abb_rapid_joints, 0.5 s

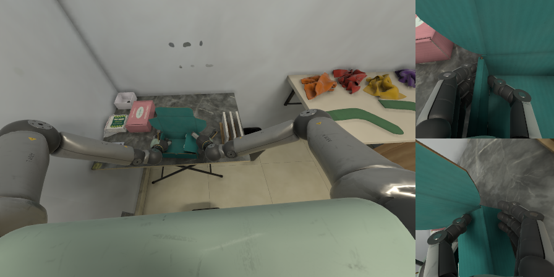R joints 67 24 -121 99 12 -57 -122, 575 12 78, 76 28 -59, -23 -72 -65, 48, tips 0 -34 145, 23 31 147, 0 32 147, -23 33 147. L joints 75 37 -140 96 17 -56 -169, 607 232 33, 81 4 -59, -10 -97 -21, 4, tips 0 12 142, 23 -14 146, 0 -10 145, -23 -4 148. Torso joints 778. Camera 123 -6 752, 54 -4 -84, -8 -100 0
T_ROB_R: MoveAbsJ [67.2,23.9,-121.0,99.4,12.2,-56.5,-121.7], vmax, fine, tool0;
T_ROB_R: g_MoveTo 48.3;
T_ROB_R: Set_thumb [0.0,-34.3,145.0];
T_ROB_R: Set_index [23.0,31.4,146.5];
T_ROB_R: Set_middle [0.0,31.7,146.5];
T_ROB_R: Set_ring [-23.0,33.2,146.7];
T_ROB_L: MoveAbsJ [75.0,36.6,-139.5,96.1,17.2,-56.4,-168.8], vmax, fine, tool0;
T_ROB_L: g_MoveTo 4.1;
T_ROB_L: Set_thumb [0.0,12.2,142.2];
T_ROB_L: Set_index [23.0,-13.6,146.2];
T_ROB_L: Set_middle [0.0,-9.6,145.3];
T_ROB_L: Set_ring [-23.0,-4.2,147.7];
Set_torso [778.2];

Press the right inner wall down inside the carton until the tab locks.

T_ROB_R: MoveAbsJ [64.9,20.8,-108.1,95.6,-17.5,-57.7,-120.5], vmax, fine, tool0;
T_ROB_R: g_MoveTo 38.4;
T_ROB_R: Set_thumb [0.0,-28.2,144.2];
T_ROB_R: Set_index [23.0,27.8,145.5];
T_ROB_R: Set_middle [0.0,27.9,145.5];
T_ROB_R: Set_ring [-23.0,27.8,145.7];
T_ROB_L: MoveAbsJ [74.6,35.4,-142.0,94.6,21.4,-56.1,-169.8], vmax, fine, tool0;
T_ROB_L: g_MoveTo 0.0;
T_ROB_L: Set_thumb [0.0,-5.8,133.0];
T_ROB_L: Set_index [23.0,-1.0,140.8];
T_ROB_L: Set_middle [0.0,0.0,141.3];
T_ROB_L: Set_ring [-23.0,12.6,139.5];
